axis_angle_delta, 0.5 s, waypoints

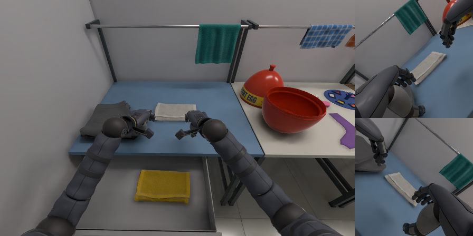R 611 -58 905, 34 9 -94, 91 23 35, 59, tips 15 10 125, 21 84 126, 4 84 126, -12 85 122, -27 87 109. L 618 127 905, 33 -11 -94, -89 29 -35, 60, tips 15 -9 124, 21 -84 125, 4 -84 125, -12 -84 122, -28 -86 110. Base. Head 0 42. Camera 134 0 1392, 74 0 -67, 0 -100 0

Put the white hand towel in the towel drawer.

right position: 11.1 -1.7 2.7; rotation: -0.19 0.98 -0.11 2.4; gripper: 6.0; thumb: 0.0 0.0 0.0; index: 0.0 0.0 0.0; middle: 0.0 0.0 0.0; ring: 0.0 -0.1 0.0; little: 0.0 0.0 0.0
left position: 11.2 -1.7 2.6; rotation: 0.37 0.93 -0.02 2.5; gripper: 6.0; thumb: 0.0 -0.1 0.0; index: 0.0 0.0 0.0; middle: 0.0 0.0 0.0; ring: 0.0 0.0 0.0; little: 0.0 0.0 0.0
base: 0.0 0.0 0.0
